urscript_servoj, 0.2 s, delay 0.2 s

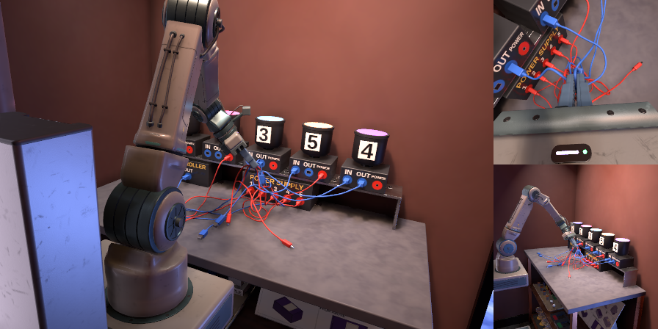R joints -4 23 16 112 -62 55 118, 573 12 177, 35 -56 -75, -84 -54 0, 3. Torso joints 511. Base. Camera -385 -375 502, 88 37 -30, 41 -91 6
servoj([-0.0770, 0.3935, 0.2775, 1.9575, -1.0853, 0.9562, 2.0624])
rq_move(247)
set_torso([0.511])
set_base([0.000, 0.000, 0.0000])

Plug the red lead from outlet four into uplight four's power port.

servoj([-0.1283, 0.4057, 0.2517, 1.9780, -1.1823, 0.9989, 2.1633])
rq_move(243)
set_base([0.000, 0.000, -0.0004])
